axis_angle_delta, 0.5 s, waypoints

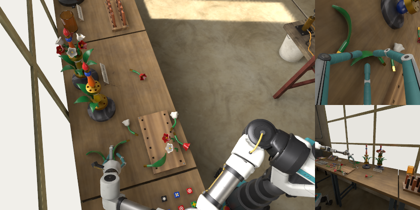R 331 -718 46, -49 -52 -70, -87 36 34, 30, tips 0 -21 199, 19 11 200, -19 10 199. Base. Camera 535 -295 1289, -40 -29 -87, -60 80 1

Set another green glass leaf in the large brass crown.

position: -1.4 -1.6 -2.1; rotation: 0.69 -0.65 0.33 4.8; gripper: 2.0; thumb: 0.0 0.5 0.0; index: -0.6 -0.4 0.0; middle: 0.4 -0.2 0.0
base: 0.0 0.0 0.0
